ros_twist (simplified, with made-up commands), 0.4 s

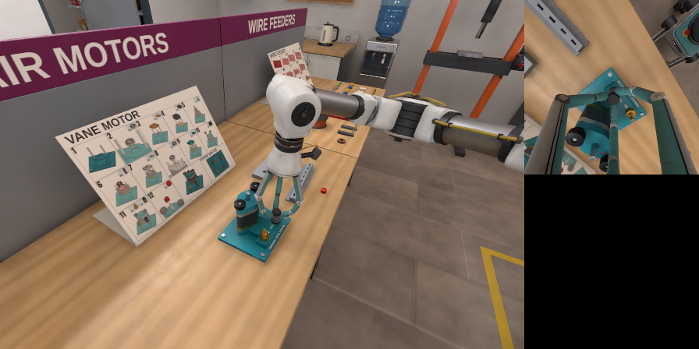R 573 -207 910, 7 1 -100, -28 96 -1, 19, tips 0 -13 197, 19 3 199, -9 11 198. Base. Camera 442 228 1377, 29 -74 -61, -92 -40 4

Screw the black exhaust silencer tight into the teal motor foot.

twist: {linear: {x: 0.001, y: 0.001, z: 0.001}, angular: {x: 0.00, y: 0.00, z: 0.00}}
gripper: {position: 0.023}
thumb: {thumb_x: 0.000, thumb_y: -0.061, thumb_z: 0.023}
index: {index_x: 0.113, index_y: 0.007, index_z: 0.040}
middle: {middle_x: -0.055, middle_y: 0.074, middle_z: 0.036}
cmd_vel: {linear: {x: 0.000, y: 0.000}, angular: {z: 0.000}}
